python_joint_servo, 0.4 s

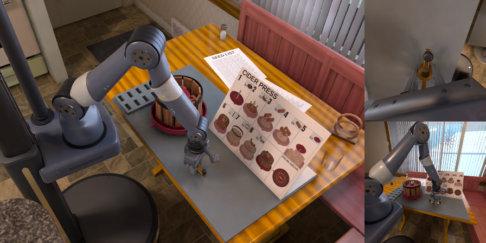R joints 40 53 95 0 32 18, 388 -273 787, 0 0 -100, -85 -52 0, 33. Torso joints 513. Base. Camera -15 -916 1862, 32 60 -73, 88 -48 0
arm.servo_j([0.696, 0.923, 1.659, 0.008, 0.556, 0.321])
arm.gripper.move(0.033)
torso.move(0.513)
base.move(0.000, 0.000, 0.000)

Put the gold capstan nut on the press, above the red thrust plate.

arm.servo_j([0.638, 0.723, 1.707, 0.007, 0.707, 0.101])
arm.gripper.move(0.024)
